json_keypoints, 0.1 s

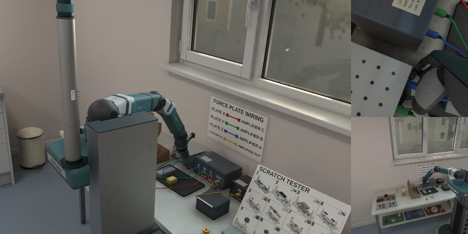R 301 -645 32, 64 -40 -66, -69 8 -72, 9, tips 17 30 106, 18 63 107, 6 45 63. Base. Camera -1077 570 1012, 72 -59 -36, -62 -79 6
{"arm": {"points": [224.0, -596.6, 110.5, 310.6, -646.0, 42.1, 290.7, -643.8, 21.3], "thumb": [17.2, 29.9, 106.1], "index": [18.3, 63.0, 107.0], "middle": [6.3, 44.5, 63.5]}, "base": [0.0, 0.0, 0.000]}

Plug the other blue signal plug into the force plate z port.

{"arm": {"points": [219.7, -591.5, 116.6, 306.6, -641.7, 49.0, 285.2, -639.1, 26.7], "thumb": [17.2, 28.0, 106.0], "index": [17.3, 65.0, 107.1], "middle": [6.3, 43.9, 69.6]}, "base": [0.1, 0.0, 0.000]}
